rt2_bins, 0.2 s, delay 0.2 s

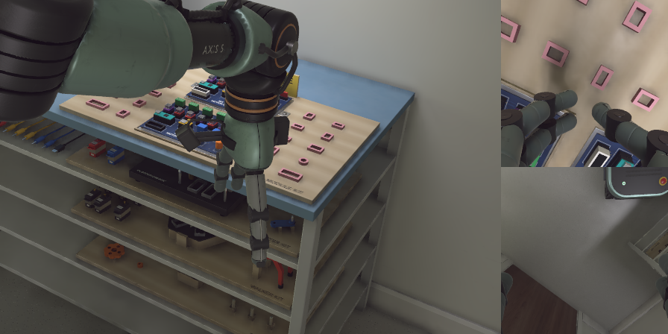R 328 -369 1069, 0 0 -100, 0 100 0, 126, tips 0 -75 146, 12 74 147, -12 74 147. L 356 451 858, -2 -4 -100, 36 93 -4, 13, tips 0 15 145, 12 -14 146, -12 -14 147. Base. Camera 127 -1007 1584, 26 79 -55, 96 -27 6

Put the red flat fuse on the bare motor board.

0 128 128 128 128 128 128 0 128 128 128 128 128 128 128 128 128 124 159 124 131 127 145 228 128 128 128 128 128 128 128 128 128 128 128 128
